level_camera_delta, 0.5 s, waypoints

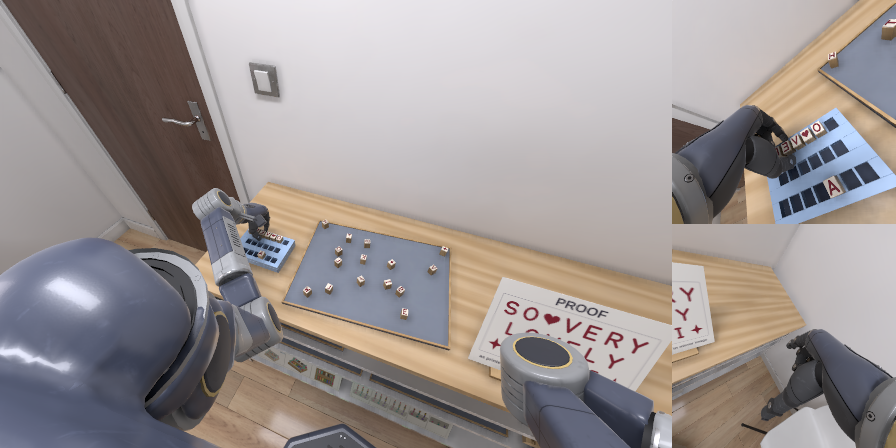R 537 444 -61, 0 100 0, 98 0 19, 72, tips 15 -12 123, 15 106 124, 6 44 75, -10 40 66, -22 39 60. L -232 654 570, 0 100 0, -36 0 -93, 12, tips 15 -28 125, 15 -67 126, 7 -44 70, -10 -41 63, -22 -40 56. Base. Head 32 47. Camera 701, 0 73 68, 100 0 0

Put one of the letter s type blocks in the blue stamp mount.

R500500500500500500499t500500500i500500500m500500500r500500500l500501501 L516475492500503500501t500500500i500500500m499501503r500500503l500500503 B500500500
